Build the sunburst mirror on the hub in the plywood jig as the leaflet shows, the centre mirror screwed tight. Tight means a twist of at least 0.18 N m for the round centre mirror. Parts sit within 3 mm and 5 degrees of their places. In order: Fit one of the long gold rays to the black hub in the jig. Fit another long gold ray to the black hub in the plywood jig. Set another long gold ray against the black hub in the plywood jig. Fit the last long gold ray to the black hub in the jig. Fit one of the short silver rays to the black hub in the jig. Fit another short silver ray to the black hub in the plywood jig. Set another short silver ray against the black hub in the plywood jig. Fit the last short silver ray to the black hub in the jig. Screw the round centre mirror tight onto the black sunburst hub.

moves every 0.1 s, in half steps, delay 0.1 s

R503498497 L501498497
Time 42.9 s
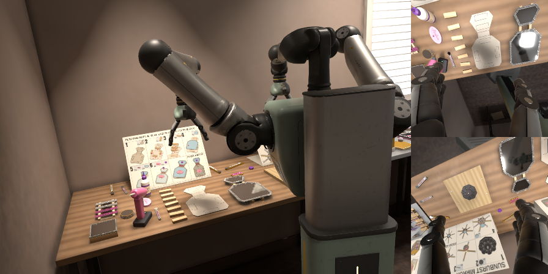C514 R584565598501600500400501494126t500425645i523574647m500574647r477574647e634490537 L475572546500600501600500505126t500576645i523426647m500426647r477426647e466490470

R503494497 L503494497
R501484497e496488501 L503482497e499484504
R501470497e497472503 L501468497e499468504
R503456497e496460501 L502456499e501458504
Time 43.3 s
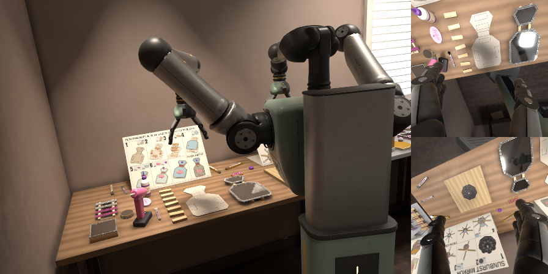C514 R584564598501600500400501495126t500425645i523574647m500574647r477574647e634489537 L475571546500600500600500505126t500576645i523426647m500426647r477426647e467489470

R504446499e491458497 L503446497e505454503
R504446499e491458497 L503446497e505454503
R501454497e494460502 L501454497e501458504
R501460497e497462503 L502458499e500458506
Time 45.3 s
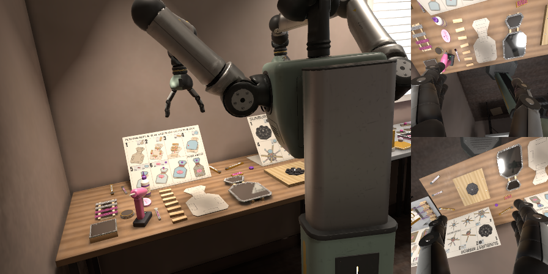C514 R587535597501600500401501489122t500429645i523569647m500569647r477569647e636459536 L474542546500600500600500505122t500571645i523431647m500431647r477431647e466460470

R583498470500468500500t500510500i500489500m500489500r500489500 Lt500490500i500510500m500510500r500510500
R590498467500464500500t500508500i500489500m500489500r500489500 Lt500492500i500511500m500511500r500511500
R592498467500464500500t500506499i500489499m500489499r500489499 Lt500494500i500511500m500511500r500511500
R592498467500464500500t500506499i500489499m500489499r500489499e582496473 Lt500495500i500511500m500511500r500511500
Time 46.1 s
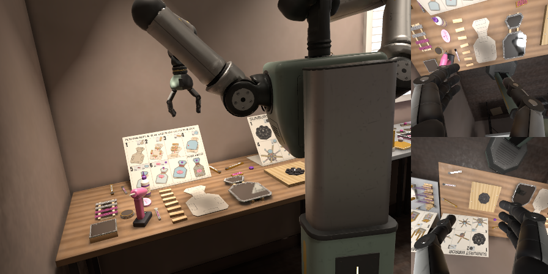C514 R625535585500600501419500441079t500446645i523543646m500543646r477543646e671455524 L475542546500600500600500505079t500553645i523457647m500457647r477457647e466460470

R588498468500466500500t500510500i500488500m500488500r500488500e564516470 Lt500490500i500512500m500512500r500512500
R583500472500468500500t500510500i500488500m500488500r500488500e550510466 Lt500490500i500512500m500512500r500512500
R570500476499472498500t500510500i500495500m500495500r500495500 Lt500490500i500505500m500505500r500505500
R556498479499476498500t500510500i500495500m500495500r500495500 Lt500490500i500505500m500505500r500505500
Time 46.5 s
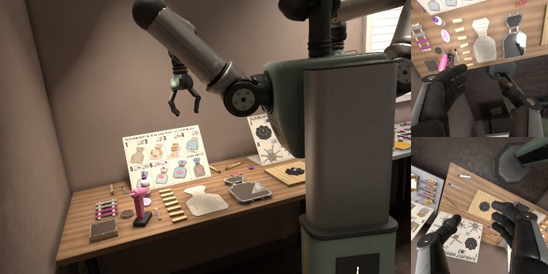C514 R644535579499600501436500423054t500457645i523529647m500529647r477529647e685458515 L475542546500600500600500505055t500543645i523470647m500470647r477470647e466460470

R537498485499484498500t500511500i500497500m500497500r500497500 Lt500489500i500504500m500504500r500504500
R522498490500492500500t500512500i500497500m500497500r500497500 Lt500489500
R511500494t500504500i500497500m500497500r500497500 Lt500497499i500503499m500503499r500503499
Rt500514496i500491498m500491498r500491498 Lt500487496i500508498m500508498r500508498
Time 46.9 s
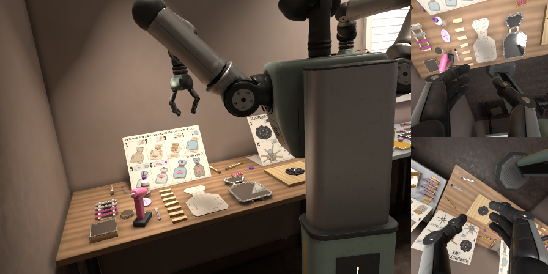C514 R651535576499600500445500417039t500469645i523526646m500526646r477526646e690459511 L475542546500600500600500505040t500532645i523475647m500475647r477475647e466460470

Rt500502500i500499500m500499500r500499500 Lt500497500i500500499m500500499r500500499
Rt500503500i500499500m500499500r500499500 Lt500498500i500500501m500500501r500500501
Ri500504501m500504501r500504501 Lt500500501i500496501m500496501r500496501
Rt500500501
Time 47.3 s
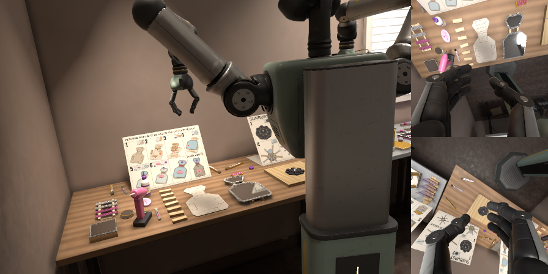C514 R651535576499600500444500417032t500473644i523523646m500523646r477523646e690459510 L475542546500600500600500505034t500528644i523476647m500476647r477476647e466460470

R501498496 Li500499500m500499500r500499500
R501496496 L503496495
hold
hold
hold
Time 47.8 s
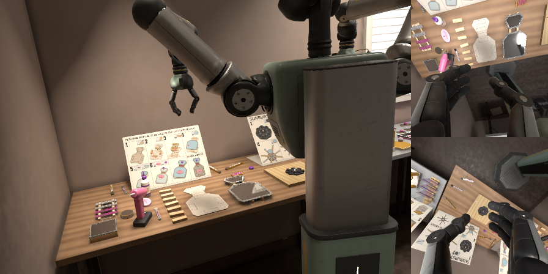C514 R651535576499600500444500417034t500473645i523525646m500525647r477525647e690459510 L475542546500600500600500505034t500527644i523475647m500475647r477475647e466460470

hold
B502502502
B509506506
B519513513
B529521520
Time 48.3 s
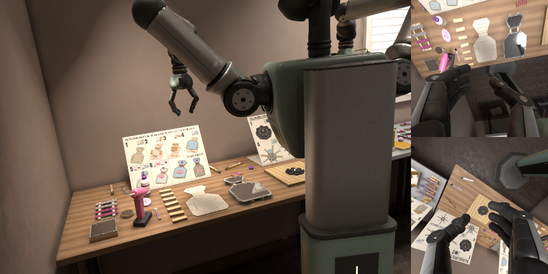C514 R649535577499600501445500416034t500473645i523525647m500525647r477525647e689459512 L474542546500600501600500506034t500527644i523475647m500475647r477475647e465460470

B537528526
B544533531
B548536534
R501498496 B552538536
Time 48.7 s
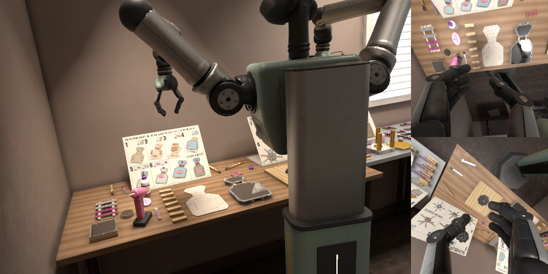C514 R628535597499600500451500413034t500473645i523525647m500525647r477525647e672459535 L455542553500600500599500514034t500527644i523475647m500475647r477475647e453460476

B551538536
B550538536
B547535534
B542531530
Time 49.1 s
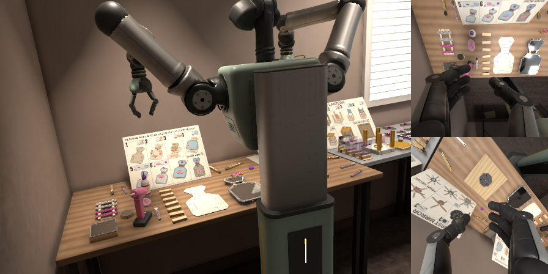C514 R599535619499600500460500408034t500473645i523525647m500525647r477525647e646459564 L431542558500600500597500523034t500527644i523475647m500475647r477475647e433460482

B535526525
R506498494500498500500 B527520519
B518512513
B508505506
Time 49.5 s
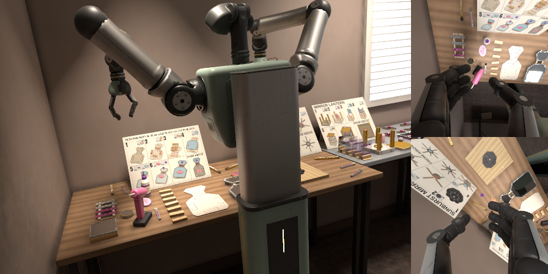C514 R568535637500600500469500405034t500473645i523525647m500525647r477525647e625459583 L406543561501600500595499532034t500527644i523475647m500475647r477475647e419460484

hold
hold
hold
hold
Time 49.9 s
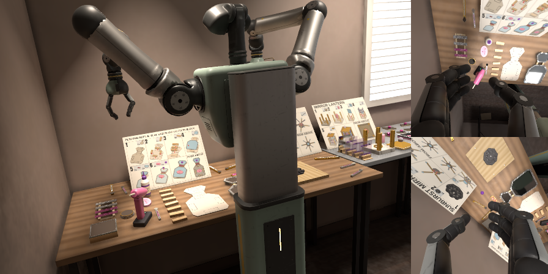C514 R566535638500600500470500405034t500473645i523525647m500525647r477525647e622458586 L406542561500600501595500533034t500527644i523475647m500475647r477475647e418460485

hold
hold
hold
hold
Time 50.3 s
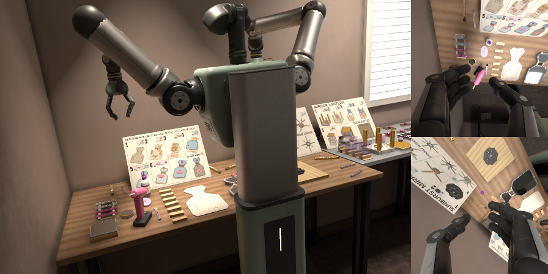C514 R565535638500600500470500405034t500473645i523525647m500525647r477525647e621458586 L405542561500600500594500533034t500527644i523475647m500475647r477475647e418460486

R505498496
hold
L497500499500498500500
L495500497502494499500
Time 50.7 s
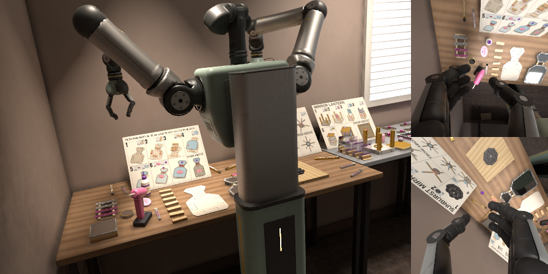C514 R566535638500600500470500405034t500473645i523525647m500525647r477525647e622458586 L405542561500600501595500533034t500527644i523475647m500475647r477475647e418460485

L489500493504488499500
L482500491507480496500
L475500487509472495500
L468504486510466492500e489520474
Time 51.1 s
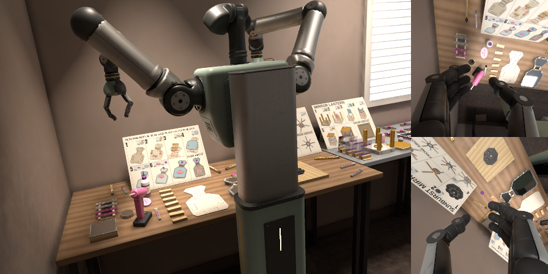C514 R566535638500600500470500405034t500473645i523525647m500525647r477525647e622458586 L402542560502600503591497541034t500527644i523475647m500475647r477475647e416462483

L463508483509460490500
L460514482511454488500
L458518481510448486500
L455526479509444484500e478548465
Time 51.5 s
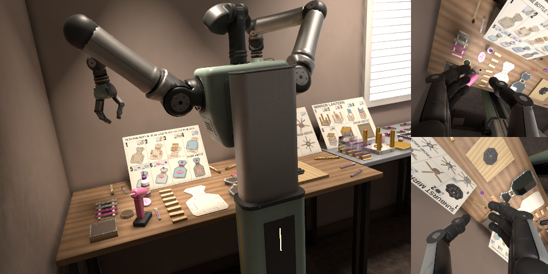C514 R566535638500600500470500405034t500473645i523525647m500525647r477525647e622458586 L396544558506599511578489562034t500527644i523475647m500475647r477475647e413469476

L455534479511442482500e478554465
L458544481509438476500e472564467
L461552484506436473500e468570475
L465564491502436470500e466576482
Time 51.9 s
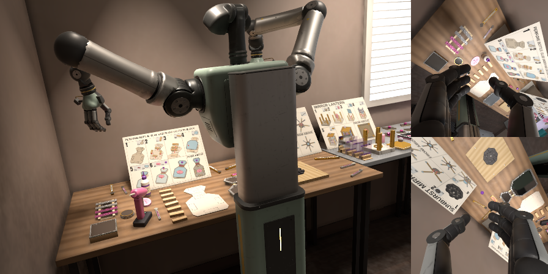C514 R566535638500600500470500405034t500473645i523525647m500525647r477525647e622458586 L384552553514596524537472589034t500527644i523475647m500475647r477475647e407481468

L472572497500438468500e466580488
R502500499 L479578505497438467500e467584496
L489584512492438465500e467584509
L499586522488442464500e467584520
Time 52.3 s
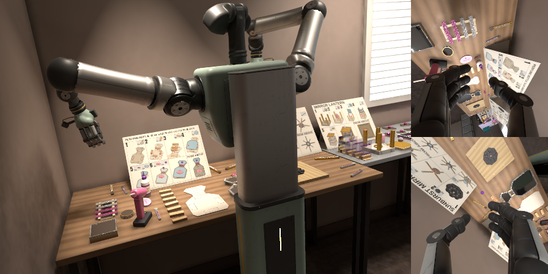C514 R566535638500600500470500405034t500473645i523525647m500525647r477525647e622458586 L377568553524591533484470594034t500527644i523475647m500475647r477475647e400498464

L504588530484444465500e467582532
L511588539480446467500e469572540
L517586545476450468500e469566553
L522578547473454471500e472554560
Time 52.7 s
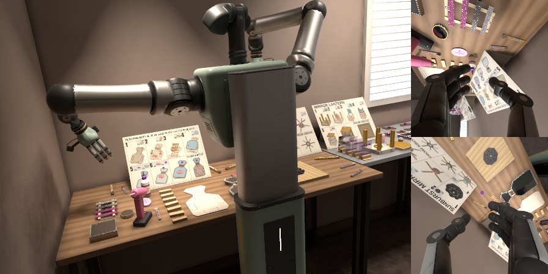C514 R565535638500600500470500405034t500473645i523525647m500525647r477525647e622458586 L378588559533587535441490580034t500527644i523475647m500475647r477475647e394515471

L523570549471456476500e478544566
L523566549468458481500e479540568
L521556550468460487500e483532573
L512542549468462494500e485516575
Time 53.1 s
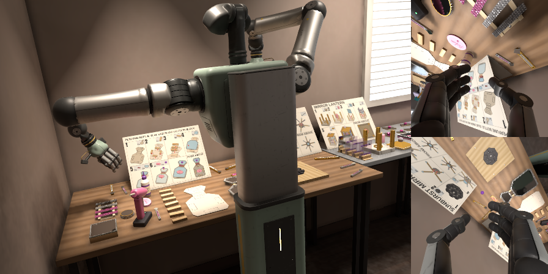C514 R566535638500600500470500405034t500473645i523525647m500525647r477525647e622458586 L382604570540587529419519555034t500527644i523475647m500475647r477475647e388526485

L506534544468464498500e490500577
L498524543470464504500e494490576
L489516537472466510500e497484573
L485508530472466511500e498480570
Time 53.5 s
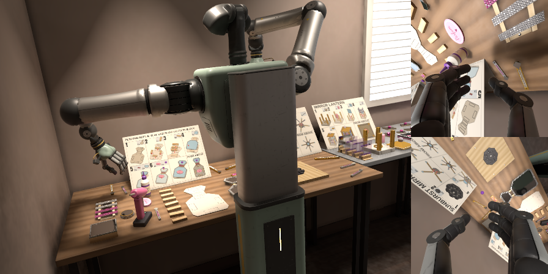C514 R566535638500600500470500405034t500473645i523525647m500525647r477525647e622459586 L383613580535592519408530525034t500527644i523475647m500475647r477475647e386527501

L477498527477468514500e504474562
L470492525480468517500e504468556
L467486520483470518500e506468551
L466480518486472520500e507472546
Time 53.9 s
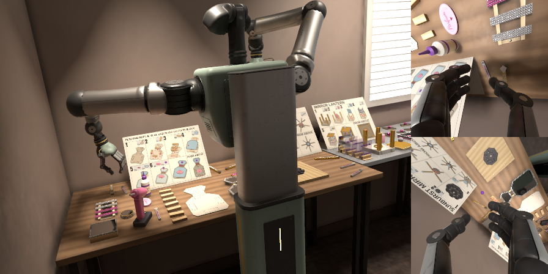C514 R566535638500600500470500405034t500473645i523525647m500525647r477525647e622458586 L378614585525596510403525500034t500527644i523475647m500475647r477475647e387521513

L465476514487476519500e510468541
L468476511489478518500e510468535
L468476506493480517500e508478531
L475476506496484512500e507478521
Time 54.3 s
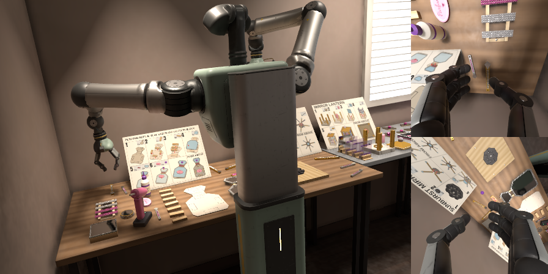C514 R566535638500600500470500405034t500473645i523525647m500525647r477525647e622459586 L369609589508600502403509476034t500527644i523475647m500475647r477475647e388515521

L482482502497488509500e507484521
L488486502498492507500e505490515
L494490500499496504500
L499496498
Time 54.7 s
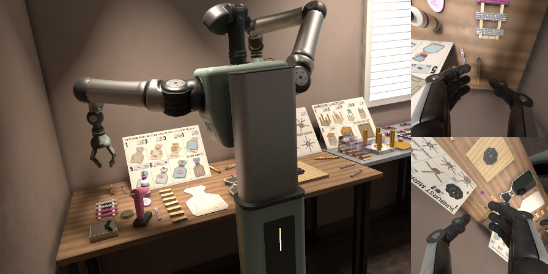C514 R566535638500600500470500405034t500473645i523525647m500525647r477525647e622458586 L364606590501600500406501467034t500527644i523475647m500475647r477475647e390511524

hold
hold
L501508504
L499522511
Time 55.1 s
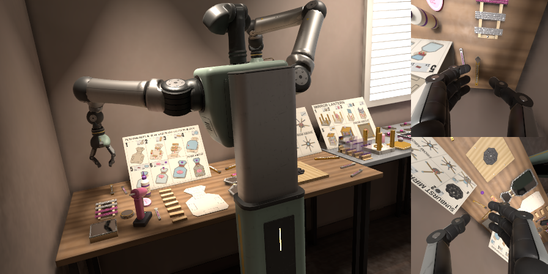C514 R566535638500600500470500405034t500473645i523525647m500525647r477525647e622458586 L364606590500600500406500466034t500527644i523475647m500475647r477475647e390511524

L496542525
L493562534
L491576543
L492580545
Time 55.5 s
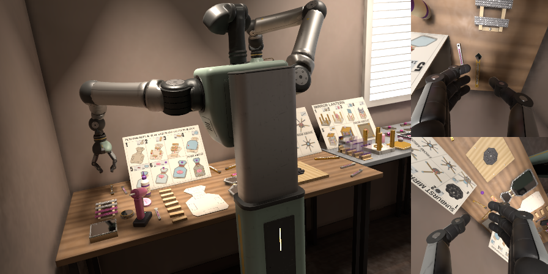C514 R566535638500600500470500405034t500473645i523525647m500525647r477525647e622458586 L362617596500600500406500466034t500527644i523475647m500475647r477475647e391515532

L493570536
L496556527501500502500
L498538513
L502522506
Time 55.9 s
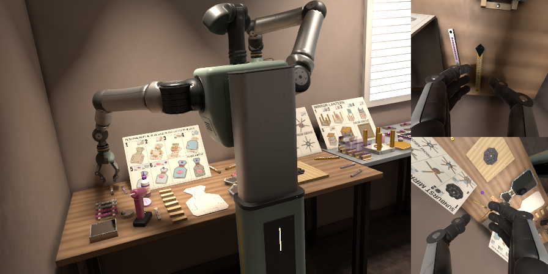C514 R566535638500600500470500405034t500473645i523525647m500525647r477525647e622458586 L360631604500600500406500467034t500527644i523475647m500475647r477475647e397525546

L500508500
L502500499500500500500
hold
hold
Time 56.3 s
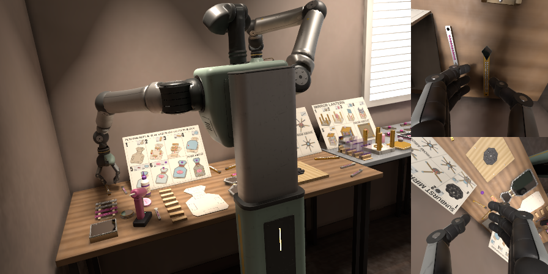C514 R566535638500600500470500405034t500473645i523525647m500525647r477525647e622458586 L360633604500600500406500467034t500527644i523475647m500475647r477475647e398528548

hold
hold
L501490497500496500500
L503484495500490500500
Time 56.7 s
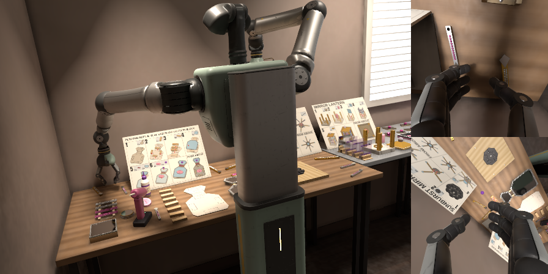C514 R566535638500600500470500405034t500473645i523525647m500525647r477525647e622458586 L360633605500600499406500466034t500527644i523475647m500475647r477475647e398528548

L504484492500474500500
L504488486501460502500
L504496486501458502500
L504502488500462500500
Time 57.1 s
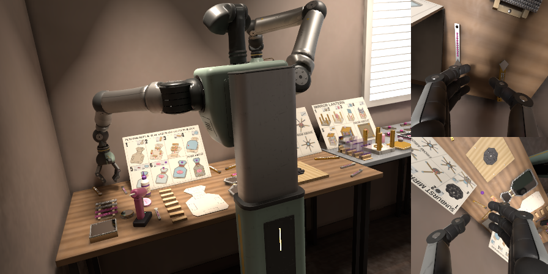C514 R566535638500600500470500405034t500473645i523525647m500525647r477525647e622458586 L360631603499600500415499447034t500527644i523475647m500475647r477475647e396527545

L505506490500474500500
L504506494502486499500
L503504497500494500500
L501500497500498500500
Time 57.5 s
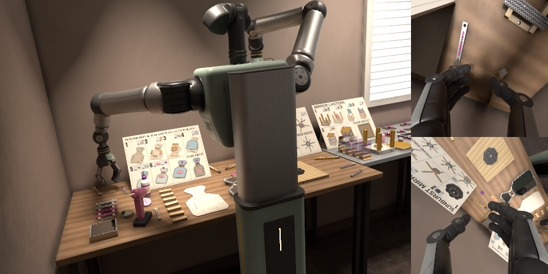C514 R566535638500600500470500405034t500473645i523525647m500525647r477525647e622458586 L361632602500600500425500434034t500527644i523475647m500475647r477475647e395528542

hold
hold
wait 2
B502504500
B506515500
